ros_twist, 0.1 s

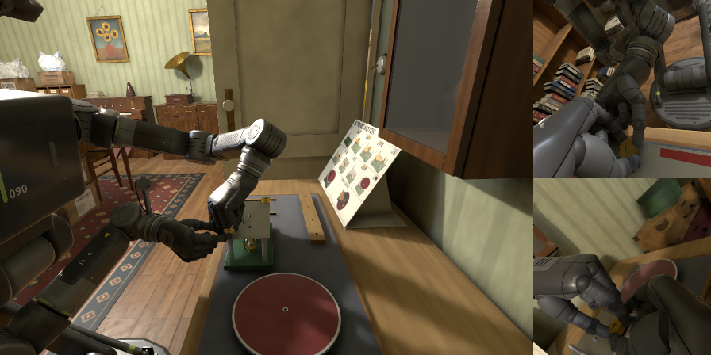R 449 42 110, 89 40 -19, 41 -91 0, 9, tips 15 31 123, 15 65 125, 7 45 63, -10 43 56, -22 42 51. L 458 44 114, 0 0 -100, 80 60 1, 10, tips 21 -29 124, 15 -63 125, 6 -45 63, -10 -42 56, -22 -42 51. Base. Camera 564 -472 431, -3 94 -35, 100 2 -3

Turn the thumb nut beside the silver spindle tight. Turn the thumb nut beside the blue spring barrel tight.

right_twist: {linear: {x: 0.000, y: 0.000, z: 0.000}, angular: {x: 0.00, y: 0.00, z: 0.00}}
right_gripper: {position: 0.010}
right_thumb: {thumb_x: 0.000, thumb_y: -0.012, thumb_z: 0.002}
right_index: {index_x: 0.000, index_y: 0.000, index_z: 0.000}
right_middle: {middle_x: 0.000, middle_y: 0.000, middle_z: 0.000}
right_ring: {ring_x: 0.000, ring_y: 0.000, ring_z: 0.000}
right_little: {little_x: 0.000, little_y: 0.000, little_z: 0.000}
left_twist: {linear: {x: 0.000, y: 0.003, z: 0.000}, angular: {x: 0.00, y: 0.00, z: 0.00}}
left_gripper: {position: 0.011}
left_thumb: {thumb_x: -0.002, thumb_y: 0.009, thumb_z: 0.000}
left_index: {index_x: -0.001, index_y: -0.017, index_z: 0.002}
left_middle: {middle_x: 0.000, middle_y: 0.000, middle_z: 0.000}
left_ring: {ring_x: 0.000, ring_y: 0.000, ring_z: 0.000}
left_little: {little_x: 0.000, little_y: 0.000, little_z: 0.000}
cmd_vel: {linear: {x: 0.000, y: 0.000}, angular: {z: 0.00}}
